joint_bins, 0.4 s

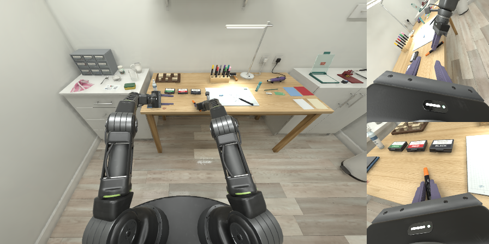R joints -18 72 -44 56 89 30 96, 855 -119 19, 73 32 -60, 40 -92 -1, 15. L joints -9 61 -37 57 87 68 15, 776 83 131, 46 -80 -39, -64 0 -76, 44. Torso joints 424. Camera 54 0 682, 67 0 -74, -1 -100 0

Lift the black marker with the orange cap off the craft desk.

124 112 128 142 143 141 79 1 126 128 129 129 129 126 127 102 128
